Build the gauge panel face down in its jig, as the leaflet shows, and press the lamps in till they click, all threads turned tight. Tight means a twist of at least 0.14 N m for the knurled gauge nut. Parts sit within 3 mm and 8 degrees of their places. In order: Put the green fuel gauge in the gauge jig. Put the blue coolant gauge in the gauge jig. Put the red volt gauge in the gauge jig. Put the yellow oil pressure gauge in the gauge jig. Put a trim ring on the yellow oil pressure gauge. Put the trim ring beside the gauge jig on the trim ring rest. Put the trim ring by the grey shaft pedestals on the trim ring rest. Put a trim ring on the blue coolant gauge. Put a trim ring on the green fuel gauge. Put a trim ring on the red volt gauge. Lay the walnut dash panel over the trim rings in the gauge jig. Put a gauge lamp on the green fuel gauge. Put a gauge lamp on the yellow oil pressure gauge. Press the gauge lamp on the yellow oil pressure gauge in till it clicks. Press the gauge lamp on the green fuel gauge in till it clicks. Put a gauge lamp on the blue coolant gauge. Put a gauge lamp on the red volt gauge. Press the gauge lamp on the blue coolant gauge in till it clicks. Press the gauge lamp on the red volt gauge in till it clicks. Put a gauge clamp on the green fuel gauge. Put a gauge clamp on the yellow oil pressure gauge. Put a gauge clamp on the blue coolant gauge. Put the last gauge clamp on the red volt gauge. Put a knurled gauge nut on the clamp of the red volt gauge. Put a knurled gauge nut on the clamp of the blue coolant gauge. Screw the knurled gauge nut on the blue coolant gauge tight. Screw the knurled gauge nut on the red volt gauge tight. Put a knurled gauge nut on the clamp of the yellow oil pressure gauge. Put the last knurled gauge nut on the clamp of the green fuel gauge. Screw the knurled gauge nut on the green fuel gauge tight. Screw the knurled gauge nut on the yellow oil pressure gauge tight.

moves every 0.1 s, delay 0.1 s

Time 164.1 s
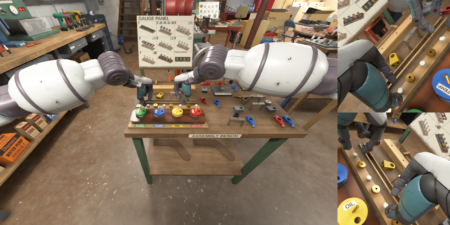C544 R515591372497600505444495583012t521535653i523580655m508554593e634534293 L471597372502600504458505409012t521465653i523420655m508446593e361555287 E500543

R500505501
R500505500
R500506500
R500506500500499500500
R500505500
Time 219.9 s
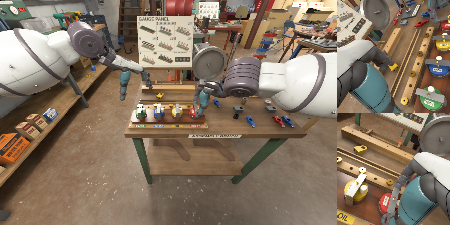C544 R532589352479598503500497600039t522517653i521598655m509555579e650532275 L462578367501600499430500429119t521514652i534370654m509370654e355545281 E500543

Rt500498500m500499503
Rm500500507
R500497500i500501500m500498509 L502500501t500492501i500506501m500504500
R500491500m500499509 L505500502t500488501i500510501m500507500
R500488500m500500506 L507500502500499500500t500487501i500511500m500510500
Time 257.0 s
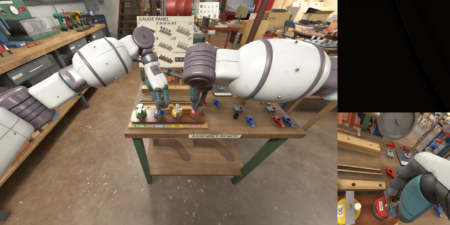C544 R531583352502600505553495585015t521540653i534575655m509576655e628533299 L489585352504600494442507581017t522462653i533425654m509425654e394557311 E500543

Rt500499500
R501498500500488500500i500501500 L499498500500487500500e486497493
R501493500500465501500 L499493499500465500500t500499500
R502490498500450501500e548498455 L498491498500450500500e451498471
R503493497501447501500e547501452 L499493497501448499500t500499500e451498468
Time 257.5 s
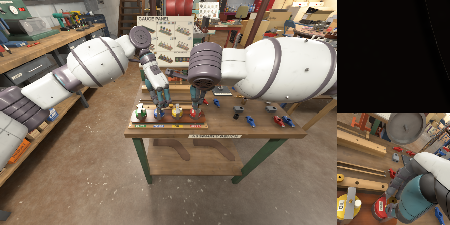C544 R531582352501600504525495597018t521538653i534577655m509578655e638532289 L488584352503600495420505559020t521463653i533423655m509423654e384556304 E500543

R502497499501450501500e539502456 L499497499501450499500m500499500e455497468
R502500501501455502500e529499464 L499500500501455498500m500499501
R502500501500459502500 L499501500501459498500
R502499501500462502500 L499500499501462498500e476491480
R501499501500463502500 L500499499501463499500
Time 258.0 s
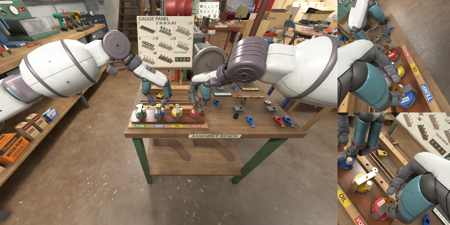C544 R531580351498600504451495587019t521538653i534577655m509578655e650531275 L488583352504600499401504489020t521462653i533423655m509422655e368554294 E500543

R502499502500464502500 L500499499501464499500e489497490
R501500502500465501500 L500500499501465499500
R501500502500465501500e495502508 L500500500501464499500
R500500502500463501500 L501499500501463500500
R501500502500461500500e484507521 L501498499501461500500
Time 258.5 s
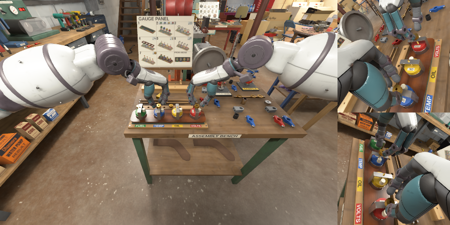C544 R532580352495600503409494540019t521538653i534577655m509578655e650533275 L488583351504600502428504431020t521462653i533423655m509422655e363552290 E500543

R500500502499459500500 L501498500501459500500
R500500502499455500500e470509534 L501500500501455500500
R499501502500450500500 L501501500500450501500
R499502502500455500500e463505537 L502500500501455501500
R499505501499464499500 L502503499501464501500
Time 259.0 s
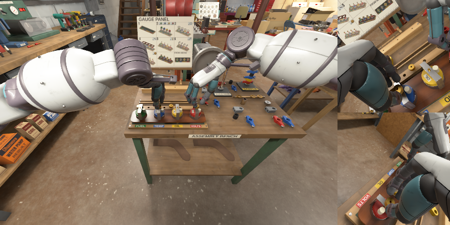C544 R532581353493600499410494457019t521538653i534577655m509578655e635539293 L488583351501600503505503400020t521462653i533423655m509422655e380553303 E500543

R499506500499471498500 L501505499500471502500e534503521
R498505500500473499500 L501505499500473502500e528487519
R499505501500476499500t500502500i500498500m500498500 L502505500500477502500t500497500i500502500m500503500e521463517
Rt500505500i500495500m500495500 L501503501t500495500i500505500m500506500e508461509
R500501500500498499500i500495500m500495500 L500500500500498501500t500495500e499474502
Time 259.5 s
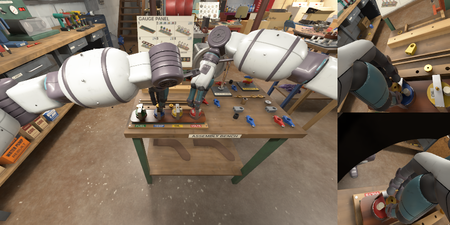C544 R532583353495600496439494421018t521539653i534577655m509577655e625540301 L489585351498600503549504413019t521462653i533423655m509423655e391548310 E500543

R500500499500505499500t500499500i499500500m500498500 L499500499500504500500t500499500i500505500m500500499e495489498
R500501499500507500500t501504499i499498499m500499499 L500500499500507500500t500496498i500501499m500503498
R501501500500508500500t501509497i499496498m500498498 L500500500500509500500t500492498i499503499m499505498
R501500500500514500500t501510497m500497498 L500500500500514500500t501488497i499504498m499506498
R501500499500531500500m500496498e528498477 L499500500499531500500t500493498i499504499m500504499
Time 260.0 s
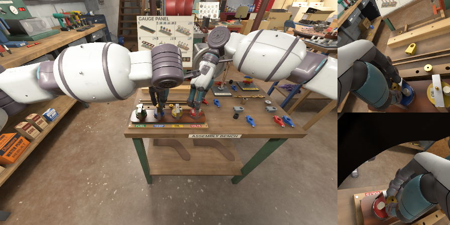C544 R532583353496600496433494426012t521542653i534574654m509574654e627540299 L488585351498600504541504409013t522459653i534425655m509426655e387540309 E500543

R501500498500547500500t502509498i499495499 L499501500499547500500t500492498
R501500497500552501500e543493458 L498500499500552499500t500491497m500504498e448500462
R500500498500550501500 L498501500500550499500t499490497i499505498m500505498
R500500498500546502500 L499501501500546499500
R500500498501540502500e525489470 L499502501500541498500e475501476
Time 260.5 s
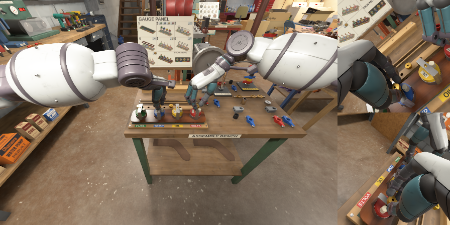C544 R532583353496600499401496490011t520542653i534573655m509574654e643537285 L488585351500600503471503404011t522457653i534426655m509427654e369540296 E500543

R500500499501536501500 L499501501499538498500
R499500499501535501500 L499501501499536499500
R499500499501535501500 L500502501499535499500
R499500499500534501500 L500502500499534499500
R498500499500534500500t504509498e500508500 L501502500499534499500
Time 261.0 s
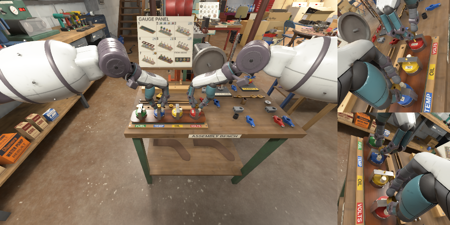C544 R532583352495600503420495560010t520543653i534573655m509574654e652531273 L488585352504600502414504449011t522458653i533426654m509427654e362541289 E500543

R498500499501535500500 L501502501499535499500e514523511
R498501499501537500500 L501502501499537500500e524541517
R498501500500538500500 L501502500498539500500e533548521
R498501500500541499500 L501503500498542500500
R498501501500546499500 L501503501499547501500
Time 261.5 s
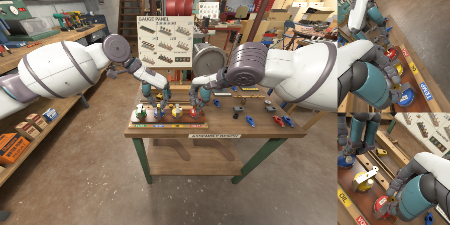C544 R531583352497600504466495594010t521543653i534574655m509574654e649534277 L488585352506600499400506505011t522458653i533427654m509427654e370555295 E500543

R498501501500550499500t503506498 L501502501499550501500t499493498i500503499m500502499
R498501501500544498500t501502500i500499500m500499500e459498542 L502502500499544501500t499497500i500501500m500501500
R498500501500533498500t500499500i500501500m500501500 L502502500499533501500t500501500i500499500m500499500
R498500500500523498500 L501502499499523502500
R499500500500513498500i500502500m500501500e484492514 L501501499499513502500t500500499i500498500m500498500
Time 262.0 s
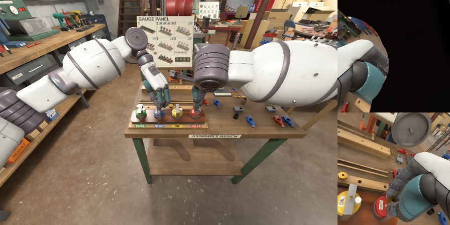C544 R531583352500600505544495590013t520541653i534574655m509575654e631534296 L488586352505600495434507575013t522460653i534426654m509427654e392558309 E500543

R500496500500488498500t500499500m500501500 L500496499500488502500e489497495
R501490499500461499500t500498500i500503500m500502500e536490467 L499491499500461501500t500500499i500498500m500498500e464497480
R502490498500449500500i500502500m500502500e546497454 L499490498500449500500i500499500e452497471
R503494498501449501500i500502500m500501500e542503455 L499494497500449499500m500497500e453498468
R502499500501453501500t501499500e534505461 L499499499500452499500t499501500i500499500e459496470
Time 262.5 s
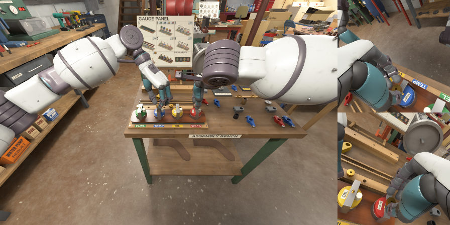C544 R531580352500600505499495600017t520539653i534577655m509577654e644531283 L488583352504600497408505538016t522461652i534424654m509425654e377556301 E500543

R502500502500457501500 L499501500500457499500t499501501
R502500501500461501500t501499500 L500500500501461499500
R502499501500462502500 L500499499501462499500i500499501
R502499501500463502500 L500499499501463499500
R501500502500465502500e502503498 L500499500501464499500
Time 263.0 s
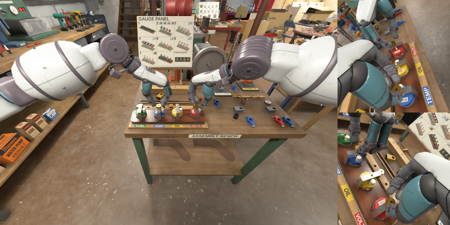C544 R531580352497600504432495573019t521538653i534578655m509577654e651533273 L488583351504600500406504465019t521462653i534423655m509422654e365553291 E500543

R501501503500465501500 L500500500501465499500
R501500503500464500500e491501512 L500500500501464499500
R500500502500462500500 L500499500501462500500e508502507
R500500502500461500500 L501498499501460500500
R500502502499458500500e476513529 L501501499501458500500
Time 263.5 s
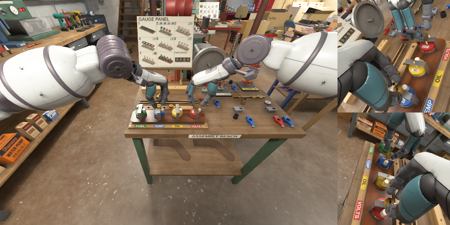C544 R532580352495600502402494517019t521538653i534578655m509577654e647536280 L488583351503600502446504416020t521462653i534422655m509422654e367553293 E500543

R500500503499453500500 L502499501501453500500
R499501502499451500500e462507540 L501499500500450501500e544499535
R498503501499458500500 L501502500500458501500
R499504501500468499500 L501503500501469502500
R499504500500474499500e476501520 L501505499500474502500e530503518
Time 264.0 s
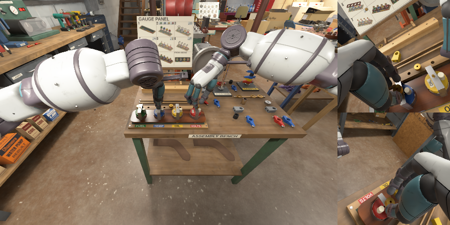C544 R532581352494600498415493448019t521538653i534578655m509577654e634539293 L488583351501600503515503401020t521462653i534422655m509422654e381554303 E500543

R499504500500476499500e477499519 L502505499500476501500e526489517
R499505501500477499500t500501500i500498500e478499517 L502505500500477501500t500498500i500503500e519464516
R499505501500486499500t500505500i500495500m500496501 Lt500495500i500506500m500504501e509459510
R500501500500497499500i500494500 L500499501500497501500t500495500i500507500e500471503
R501500499500504499500t500504500i500499500m500495500 L499500499500504501500t500495500i500507499m500501500e496488499
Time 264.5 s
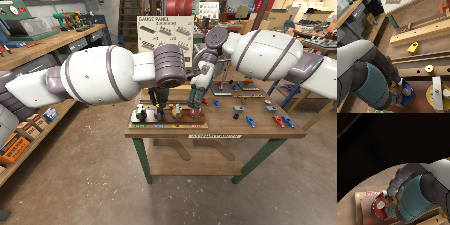C544 R531583353495600496441494419016t521540653i534576655m509576654e624540301 L489586351498600503551504414016t522460653i534425655m509423654e391544311 E500543

R500500499500507499500t501502499i499498499m500499499 L499500499500507501500t500497499i499503499m500501499
R500500500499508500500t502506498i499496498m500498498 L499500500500508500500t500493498i499504498m500503498
R500500500500511500500t502510497i499494498m500496498 L500500500500511500500t501489496i498506497m500505497
R501500499500527500500t502508498i499495499e524499480 L499500500500527500500m500504498
R501500498500545500500t501508498 L498500500499546500500t501489497i499507498m500504499
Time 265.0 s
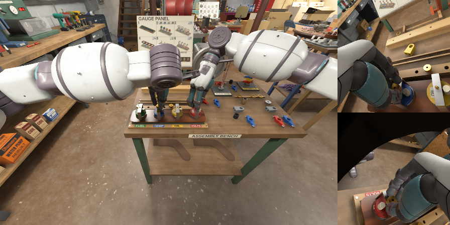C544 R531583353496600497428495430012t521542653i534574655m509574654e629540297 L489585351498600504536504407011t522458653i534427655m509426653e384540307 E500543

R501500497500552501500t501509498e544495458 L498500499500553499500e446500461
R501500498500551501500t501510497i499494498m499496498 L498500500500551499500
R501500499500547502500t502510497i499495498e533489463 L498501500500547499500
R500500499501541502500 L499501501500542498500
R500499498501537501500 L499501501499538498500
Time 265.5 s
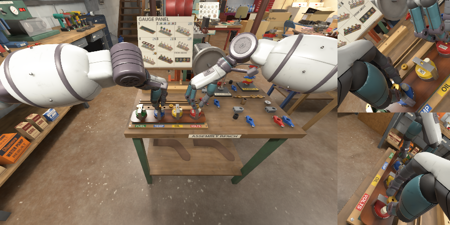C544 R532584353495600499400495503011t521542653i534573655m509573654e645537282 L488586351501600503459503409011t521457653i534428655m509426654e366540294 E500543

R499500498501535501500 L499501501499536499500
R499500499501535501500e511488485 L500501501499535499500
R499500499500534501500 L500502501499534499500
R499500499500534501500e502507497 L500502500499534499500e505505505
R498500499501535500500e498515504 L500501501499535500500e512517510
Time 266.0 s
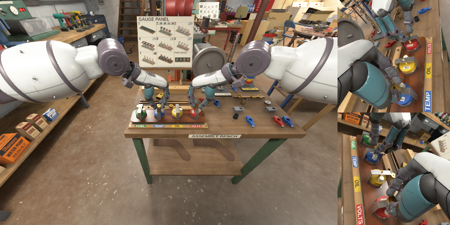C544 R532584352495600503422495562011t521542653i534573654m508573654e651531273 L488586352504600501412504453011t521458653i534428655m509426654e362542290 E500543

R499501499501537500500 L501501501499537500500e522538516
R498500500500539499500 L501502501499539500500e532550520
R498500500500542499500 L500502501499542500500
R498500500500547499500 L501502501499547501500
R498500500500550499500t501508498i499496499m500497499e459498545 L502502500499550501500t502491497i499505498
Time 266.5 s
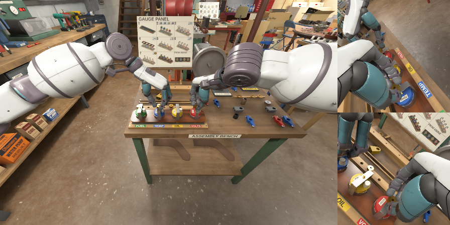C544 R532583352498600505487495599010t521543653i534573654m508573654e644535283 L488585352506600498404507526010t521458653i534428655m509426654e378558300 E500543

R498500501500544499500t500503499i500498499m500499499 L502501500499544501500t501496499i499502499m500501499
R498500501500534498500t500499500i500501500m500501500 L501501500499535502500t500499500i500499500m500499500
R499500500500524498500e472497524 L501501500500524502500t499500500
R499500500500517498500t501500500i500501500m500501500e480490517 L501501499500517502500i500499500m500498500
R499500500500509499500t501499500i500501500m500501500 L500501499500509502500t500500499i500499500
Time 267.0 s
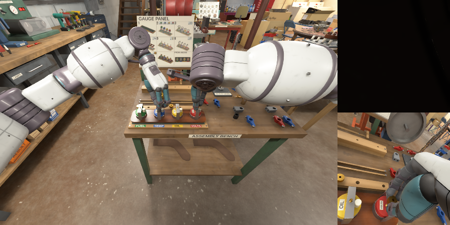C544 R531583352501600505548495587014t520541653i534575654m508575654e629533297 L488585352505600495438507578014t522461654i534427655m509426654e393558310 E500543

Ri500502500m500501500 Lt500501499i500497500m500497500
R500500500499501499500m500501500 L501501500t500502499i500497500m500497500
hold
R500500500 Lm500500501
R500500500500498500500 L499500500500499500500m500501500
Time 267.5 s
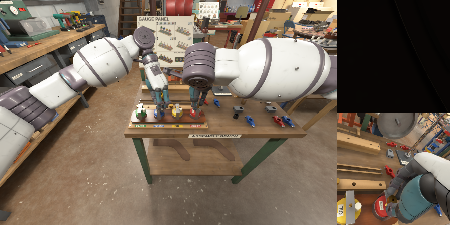C544 R531583352502600504553495585016t521540653i534577654m508577654e627533299 L488585352504600494442507582020t522464653i534424655m509422654e394557311 E500543

R501496500501481500500e518493484 L499496500500481500500t499499500m500501500
R501492500501459500500e538492465 L499492500500459500500
R502490498501449500500e548498454 L498491498501449500500i500499500
R503494498501449501500e543505454 L499494497501449499500i500498500
R503498499501452501500t500499500i500501500e536501458 L500498499500452499500t500499500m500499500
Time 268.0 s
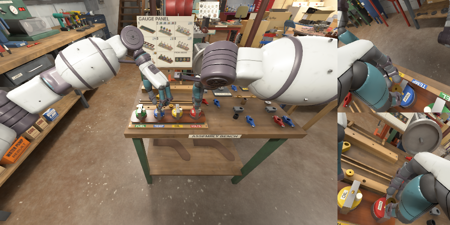C544 R531581352501600505510495599017t521540653i534577654m508577654e639531288 L488583352504600496412505547019t521463653i534424655m509423654e382557304 E500543

R502500501501457502500m500501500e525496467 L499500500500457498500
R502500501500462502500 L499500500501462498500
R502500501500464501500 L499500499501464499500
R501499501500464501500m501500500 L500499499501464499500
R501500502500465501500 L501499499501464499500
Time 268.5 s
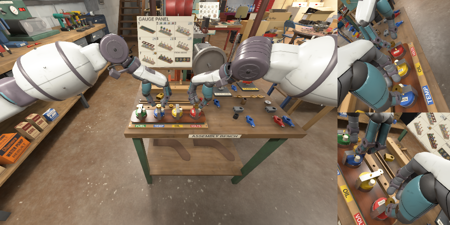C544 R532581352498600505434495575019t521539653i534578654m508578654e651531273 L488583352504600500405504468020t521462653i534422655m509422654e365553291 E500543

R501500502500465501500 L501499499501465499500
R501500502499464501500 L500499499501464500500
R500500502499463501500 L500499500501462500500
R500501501499461500500 L501499500501461500500
R500501502500459500500 L501499500501460500500
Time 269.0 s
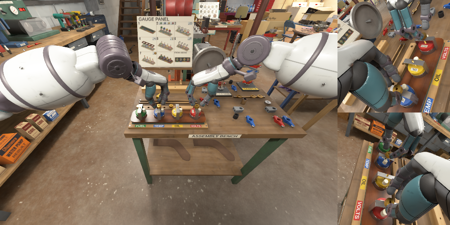C544 R532580352495600503404494526018t521539653i534578654m509578654e649536277 L488583351503600502439504421020t521462653i534422655m509422654e364552291 E500543

R500500502499454499500e470510534 L501499500501455500500
R500500502499450499500 L502500499500450500500
R499501502499456499500e464504536 L502501499501456501500e543501532
R499505501499467499500 L502503500501467502500
R499505500499474499500 L501504500500474502500
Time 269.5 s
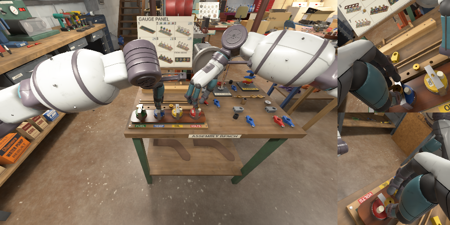C544 R532581353494600498417494445018t521539653i534578654m509578654e631541295 L488583351501600504518504402020t521462653i534422655m509422654e383554305 E500543

R499504500500476499500e477500518 L501505499500476501500e527495516
R499505501500476499500e478498517 L501505499500477501500t500501501i500501500e520467516
R499504500500484499500t500503500i500496500m500496500 L500503500500484502500t500497501i500505500m500503501e511457512
R499503499499495499500t500504500 L500501500500495502500t500496500m500504500e502469505
R500500500500504499500i500495500m500495500 L500500500499503501500t500494500i499506500m500505500
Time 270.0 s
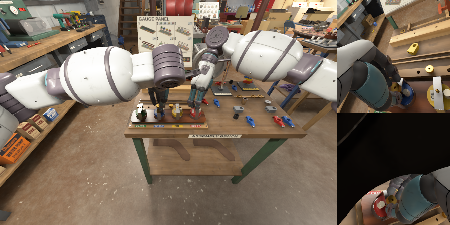C544 R531583353496600497442495419016t521540653i534576655m509576654e623541301 L488586351498600504552504414017t521461654i534425655m509423655e391543311 E500543

R500500500500507499500t500501500i499499500m499499500 L500499499499507500500t501499500i499501500m500502500
R501500500500508500500t501505499i499498499m499498499 L500499500500508500500t501495499i499503499
R501500500500509500500t502509497i499497498m499496497 L500500500500510500500t501491497i499505498m499503498
R501500499500523500500t502509497i499496498 L500500500500524500500t500488496i499507497m499504497e472495484
R501500498500542500500t501509497i499494498m500495498 L499500500500542499500m500504498
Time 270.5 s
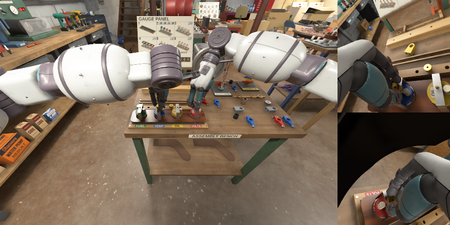C544 R531583353496600497430495429012t521542653i534575654m509574654e628542298 L488586351498600503538504407013t521459653i534425655m509426654e385541308 E500543

R501500497500552501500i499494499e545496459 L498500499500551499500t501489497e447498462
R500500497500551502500 L498500500500551499500m500503499
R500500498501548502500t503508498i499496499 L499500501500548499500
R500500499501543502500e528489468 L499501501500544499500e472501474
R500500499501539502500 L499500501500539498500
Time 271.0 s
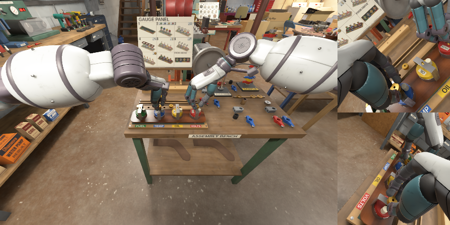C544 R532584353496600500400496499010t520542652i534573654m509573654e644540282 L488586351501600503462503408012t520458653i534426654m509426654e367541294 E500543

R500500499501536502500 L499500501499537498500
R499500499500535501500 L500501501499536499500
R499500499500535501500 L500501501499535499500
R499501499501535501500 L500501500499535499500
R499501499501535500500 L500501500499536500500e512517510
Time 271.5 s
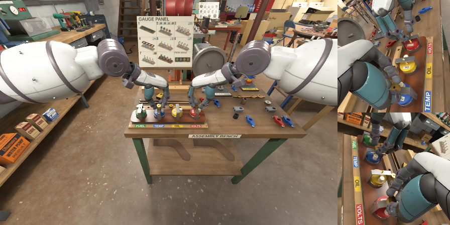C544 R532583352496600503421495561010t521542652i534573654m509573653e651534273 L488586351504600502413505452012t520459653i534426654m509426654e361542289 E500543

R498500499500537500500 L501501501499537500500e522535516
R498501500500539500500 L501501501499539500500e531546520
R498501500500540499500 L500502501499540500500e536537523
R498501500500545499500 L500502501500545501500
R498501500500550499500m500497499 L501501501500550501500t502491498i499505499
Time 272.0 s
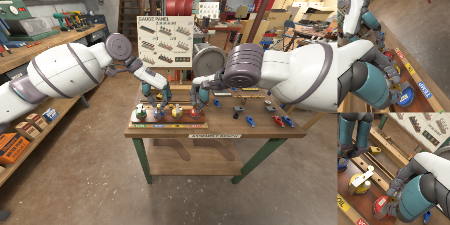C544 R531583352497600505477494597010t521543652i533573654m509573654e647533279 L488585352506600498402507517012t520459653i534426654m509426654e373557297 E500543

R498501501500545499500t501503500i500498500m500499500e460499542 L502501501499546502500t501496499i500502500m500501500
R498501501500535498500t500499500i500501500m500500499 L502501501499536502500t499500500i500500499m500499500
R499500500500525498500m500501500 L501501500500525502500t499500500i500499500e526494516
R499500500499517498500t501500500i500502500m500501500e480493517 L500501499500516502500t500500499i500499500
R500497500499493498500t501499500m500501500e505488496 L500497499500493502500t500500499i500498500m500498500
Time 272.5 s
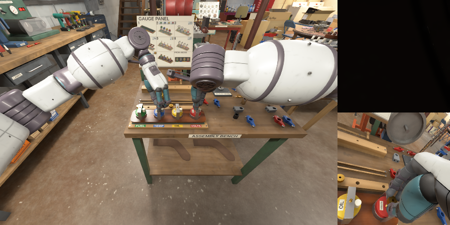C544 R531583352501600506548495588013t520541653i534574654m509574654e629533297 L488586352505600495438508578016t520461654i534425654m509425654e393558310 E500543

R501492499500465499500i500501500 L500492499500465502500
R502490497500450500500i500501500m500501500e546497455 L498490498500449501500e453497472
R503493497501449500500i500502500m500501500e543500454 L499493497501448500500t500501500i500499500e451496468
R502497499501451500500t500499500i500502500m500502500e535503459 L498498499501451500500t500501500e457495470
R502501501501456501500 L499501500500456499500t501500500m500499500
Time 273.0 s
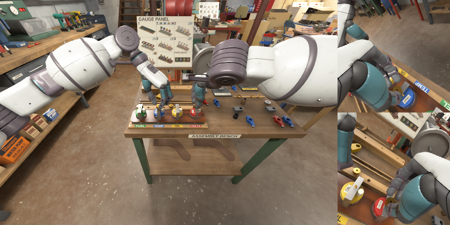C544 R531581352500600506485494599015t521540653i534576654m509576654e646531280 L488583352505600497403505525018t520462653i534423654m509423654e374556299 E500543

R502500502500460501500m500501501 L499501501501460499500i500499500
R502500502500462501500t501499501m500501501e512501483 L500500500501462499500e477490481
R502499501500463501500i500501500 L500499499501463499500
R502499501500464501500 L499499499501464499500e488498489
R501501502500465501500 L500500499501464500500
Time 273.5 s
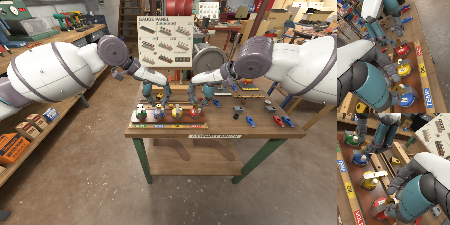C544 R532581352497600505429495570019t521538653i534577654m509578654e651532273 L488583352505600500407504462019t521462653i534422654m509423654e365553291 E500543

R501501503499464501500e492504511 L500501500501463500500
R501500502499463500500 L501499500501462500500
R500499502500461500500 L500499500501461500500
R500501501500459500500e477510528 L501499500502459500500
R500501502499454500500 L501499500502454500500
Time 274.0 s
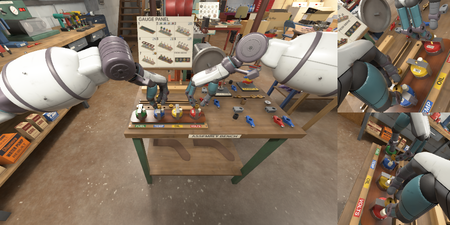C544 R532581352495600502401495512019t521538654i534578654m509578654e647536279 L488583351503600502450503414019t521462653i534422654m509423654e366553292 E500543

R499501503499450499500e462507541 L502499500501449501500
R499502502499456499500 L502501501501455501500e543500533
R499503502499466499500 L502502501501466501500
R499503501500473499500 L500501500501473501500
R498505499500475499500 L501504498501476502500e527496517
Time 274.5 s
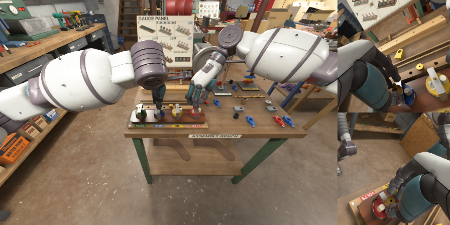C544 R532581352495600498419494441019t521538654i534578654m509578654e632538295 L488584351501600503522503403019t521462653i534422654m509423654e383554305 E500543

R499506500500476499500t500502500m500499500 L501505500501476502500e521468517
R500505501500484499500t500505500i500497500m500496500 L501503502501484501500t500497500i500503500m500503500e512457512
R500502501500495500500t500506500i500496500m500495500 L500499501501495501500t500496500i500499500m500504500e501467504
R500500499500503500500t500506500i500496500m500495500 L499499499500503500500
R500499499500506500500t500503499i499500500m500499499 L499499500500506500500t500502500m500504500
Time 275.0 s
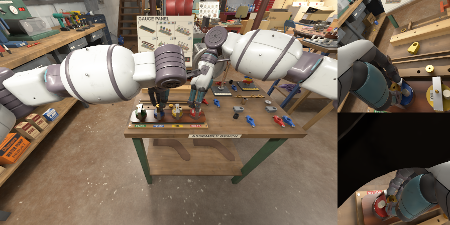C544 R531583353496600497441495419014t521541654i534576655m509575655e624540301 L488586351498600503551504414016t521460653i534423654m509425654e391543311 E500543

R500500500499508500500t501508497i499499499m500498498 L500500501500508500500t500499500i499502500m500500499
R500501500499510500500t502512496i499497499m500496498 L500500500500510500500t500496499i499503500m500500499
R500500499500523500500m500495498e521497483 L500500500500523500500t500496499e475495486
R500500498501542500500t501511497i500495499 L499500500500542500500i500502500m500501500
R501500498500552501500e545495459 L498500500500552499500e447498462
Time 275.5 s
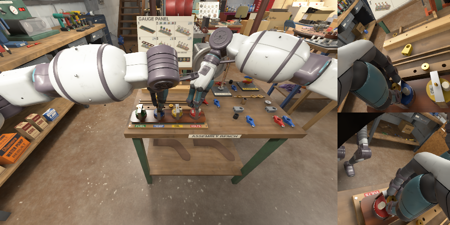C544 R531583353496600497425495434012t522543653i533576655m509574654e629540297 L488586351498600503532504405013t521458653i533424654m509426653e385541307 E500543

R501500498500551502500 L498500500500551499500t500496499i500502499m500502500
R500500498500548502500 L498500501500548499500t500495499i500503499m500503499
R500500498501543502500e527488468 L499501501500543498500t500494499e471501473
R499500498501538501500 L499501501500538498500t500493498m500503499
R499500498501535501500 L499501501499536498500t500492498m500503499
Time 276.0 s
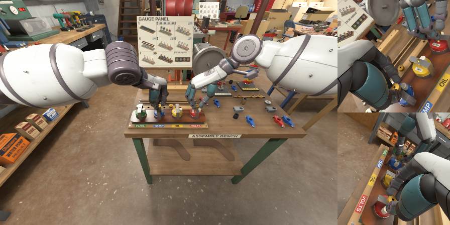C544 R532583352495600501402495521011t522543653i534575654m509574654e649534277 L488586351502600503443504418011t522457653i534426654m509427653e362540290 E500543

R499500499500534501500 L500501501499535499500t500492498i499504499m500504499
R499500499500534501500 L500502501499534499500
R499500499501534501500e502503496 L500502501499534499500
R499500499501534500500e499512501 L500502501499535500500e511515510
R499501500501536500500 L501502501499536500500e520533515
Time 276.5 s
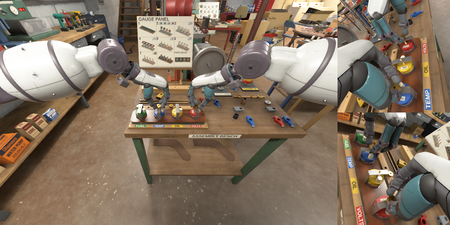C544 R532584352496600503428495569011t522543653i534575654m509574654e652532273 L488586352505600501408505461011t522457653i533426654m509427654e362542290 E500543

R498501500501538500500 L501502501499538500500e529547519
R497500500500540500500 L500502500499540500500e535540522
R498500500500544500500 L500503500499544501500
R498500501500550499500 L502502501499549502500
R498500501500547499500t500505498i499498499m500498499e458498544 L502502501499547502500t500496499i500501500m500502499
